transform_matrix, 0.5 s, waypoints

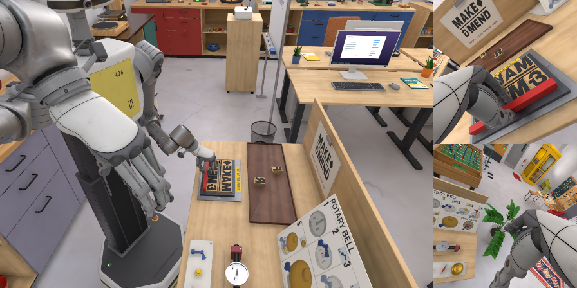R 597 -315 1483, 0 0 -100, 100 0 0, 104, tips 9 -10 133, 25 112 135, 7 113 135, -11 113 131. L 341 240 906, 1 0 -100, -85 -53 0, 10, tips 16 -34 134, 25 -59 136, 7 -61 135, -11 -46 60. Base. Camera 852 -476 1776, -42 66 -62, 84 54 0
right matrix: -0.001 1.000 -0.002 0.597 1.000 0.001 0.002 -0.315 0.002 -0.002 -1.000 1.483; gripper: 0.104; thumb: 0.009 -0.010 0.133; index: 0.025 0.112 0.135; middle: 0.007 0.113 0.135; ring: -0.011 0.113 0.131
left matrix: 0.528 -0.849 0.008 0.341 -0.849 -0.528 -0.004 0.240 0.008 -0.005 -1.000 0.906; gripper: 0.010; thumb: 0.016 -0.034 0.134; index: 0.025 -0.059 0.136; middle: 0.007 -0.061 0.135; ring: -0.011 -0.046 0.060
base: 0.000 0.000 0.000

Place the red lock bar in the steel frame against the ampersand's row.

right matrix: -0.001 1.000 -0.001 0.596 1.000 0.001 0.001 -0.315 0.001 -0.001 -1.000 1.484
left matrix: 0.533 -0.830 0.162 0.343 -0.846 -0.525 0.094 0.242 0.007 -0.188 -0.982 0.904; gripper: 0.000; thumb: 0.018 -0.052 0.129; index: 0.023 -0.049 0.132; middle: 0.007 -0.055 0.133
